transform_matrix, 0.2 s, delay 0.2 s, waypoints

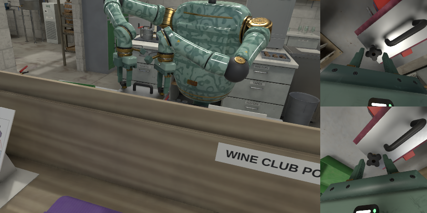R 466 -169 163, 1 0 -100, 15 99 0, 53. L 403 -3 163, 0 -1 -100, -47 -88 1, 53. Base. Camera 1197 553 527, -74 -52 -42, -60 80 7
right matrix: -0.988 0.154 0.007 0.466 0.154 0.988 -0.005 -0.169 -0.008 -0.003 -1.000 0.163; gripper: 0.053
left matrix: 0.884 -0.468 0.002 0.403 -0.468 -0.883 -0.008 -0.003 0.005 0.007 -1.000 0.163; gripper: 0.053
base: 0.000 0.000 0.000

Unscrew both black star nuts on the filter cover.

right matrix: -0.918 0.396 0.003 0.466 0.396 0.918 -0.007 -0.169 -0.006 -0.005 -1.000 0.164
left matrix: 0.734 -0.679 0.002 0.402 -0.679 -0.734 -0.009 -0.004 0.008 0.005 -1.000 0.164
base: 0.001 0.000 0.000
